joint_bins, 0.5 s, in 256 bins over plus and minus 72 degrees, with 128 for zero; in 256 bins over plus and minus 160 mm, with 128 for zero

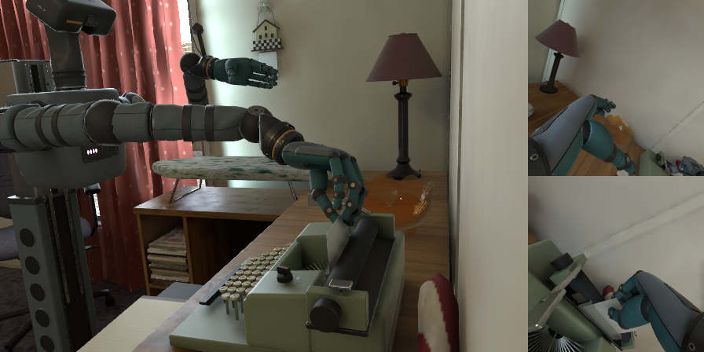R joints 93 9 -105 32 47 -48 40, 738 -203 167, 31 -45 -83, 94 4 33, 1, tips 14 36 124, 21 51 125, 4 53 125, -12 56 122, -27 52 109. L joints 31 67 20 140 62 -83 109, 420 242 384, 68 -63 -37, -70 -71 -9, 96, tips 15 12 123, 21 -106 124, 4 -106 125, -13 -107 122, -28 -104 102. Torso joints 601. Camera 871 -826 374, -37 90 -21, 93 37 -7

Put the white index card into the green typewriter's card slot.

131 131 128 134 127 125 130 116 129 112 128 128 147 128 128 145 128 128 144 128 128 146 128 128 128 129 128 128 128 128 255 128 128 128 128 128 128 128 128 128 128 128 128 128 128 128 128
